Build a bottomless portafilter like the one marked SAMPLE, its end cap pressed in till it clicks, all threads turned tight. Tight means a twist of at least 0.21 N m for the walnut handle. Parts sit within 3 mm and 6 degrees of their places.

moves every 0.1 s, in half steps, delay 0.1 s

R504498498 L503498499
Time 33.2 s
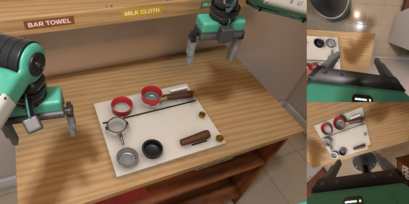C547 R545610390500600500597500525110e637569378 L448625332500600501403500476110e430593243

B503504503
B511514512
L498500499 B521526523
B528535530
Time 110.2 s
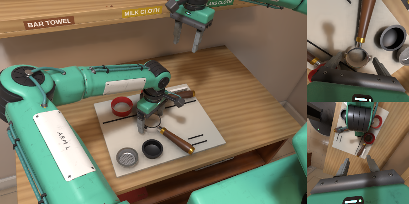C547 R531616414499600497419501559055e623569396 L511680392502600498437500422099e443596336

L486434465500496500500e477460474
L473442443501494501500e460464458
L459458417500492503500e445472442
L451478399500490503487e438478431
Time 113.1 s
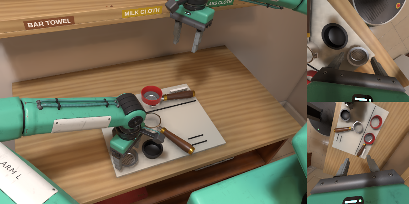C547 R531616413499600497419501559055e623569396 L493682356500600500448500415086e420593310

hold
L501498499500500500460
L501498499500500500460
L501498499500500500460
L501498499500500500490
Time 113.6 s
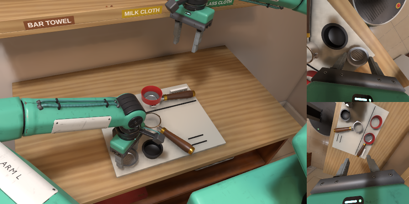C547 R531616413499600497419501559055e623569396 L493682356500600500448499415068e420593310

L500498497500500500490
L500498497500500500490
hold
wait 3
L503488500
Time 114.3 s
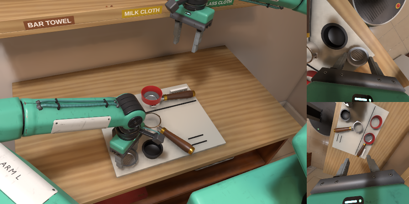C547 R531616413499600497419501559055e623569396 L493682356500600499448499415068e420593310

L506476505
R501498499 L512460522e512478514
L522450541e525472528
L536452568e538478548
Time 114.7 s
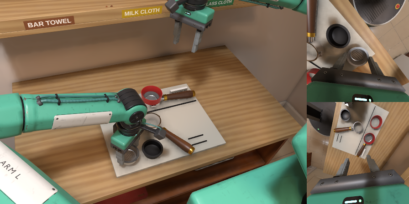C547 R531616413499600498419501559055e623569396 L495676360500600500448500415068e422589313

L547458588e554484565
L555472601
L555490603
L547504588
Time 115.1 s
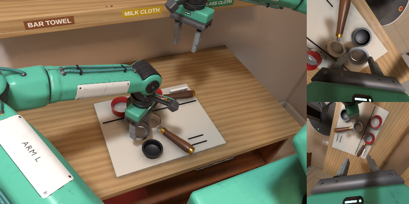C547 R531617414499600497419501559055e623569396 L507668383500600498448499415068e436587328

L536514565
L522516539
L509514519
L503506506
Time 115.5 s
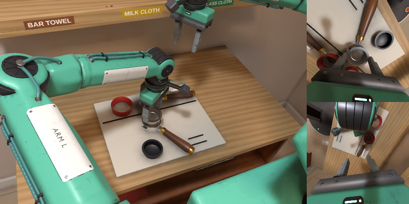C547 R531617414499600497419501559055e623569396 L512671393500600499448499415068e443591336

hold
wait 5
L500498497
hold
hold
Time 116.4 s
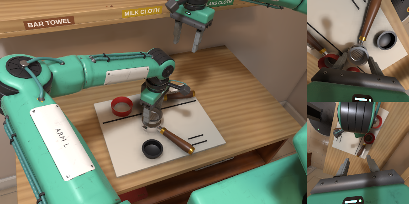C547 R531616414499600497419501559055e623569396 L512672393500600499448499415068e444591336

L498504496e501500501
L497508494e503502503
L498514496499500501500
L498520496
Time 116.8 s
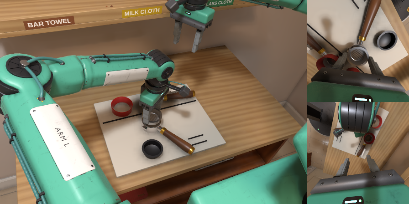C547 R531616413499600497419501559055e623569396 L512674393500600499448499415068e444591336

L499520499
L499520499
L500516497
L501512496500500500518
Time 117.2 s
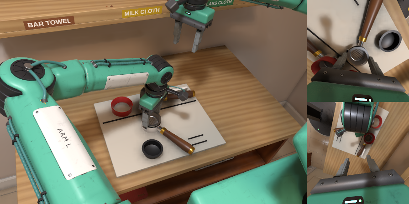C547 R531616414499600497419501559055e623569396 L511679393499600499448498415068e444594337

hold
hold
hold
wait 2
L500488500
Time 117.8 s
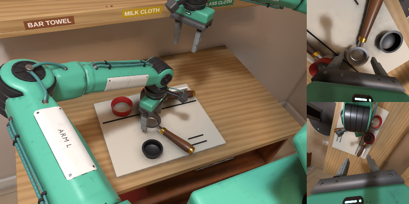C547 R531616414499600497419501559055e623569396 L512680393499600498448498415086e444595337

L496478502
L485466508500494500500
L470458516500486500500
L448460531500478500500e487480485
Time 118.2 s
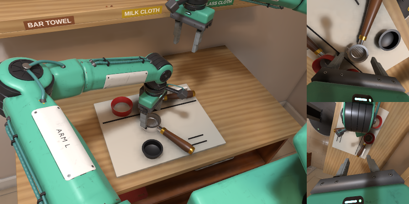C547 R531616414499600497419501559055e623569396 L509674394499600498451498413086e442592335

L427472545501472499511
L418492549503468500500
L419512548501468501500
L433522542501472501500
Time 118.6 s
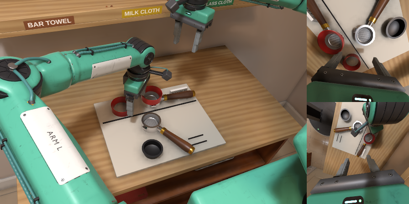C547 R531616414499600498419501559055e623569396 L493670404500600499471499404097e439592332

L452526529501480501500
L474524514501488501500
L490516505
Le507500507
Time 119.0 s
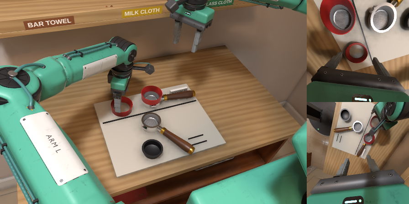C547 R531616414499600497419501559055e623569396 L483676410500600499484499401097e438596332

L501502499500500500500
hold
hold
L501504499
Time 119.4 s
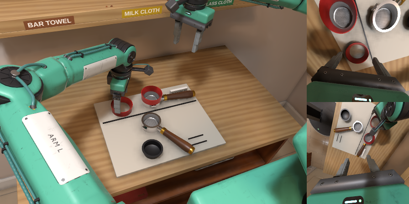C547 R531616414499600497419501559055e623569396 L484677410500600499484499401097e439595333

L503512500
L503522500
L503528500
L501524499
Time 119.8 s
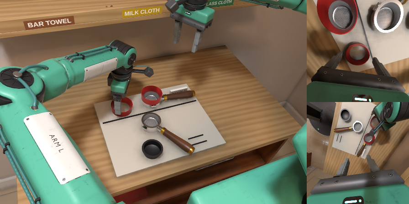C547 R531616414499600497419501559055e623569396 L484681411500600499484499401097e440598334

L501516499
hold
hold
L500498497500500500460
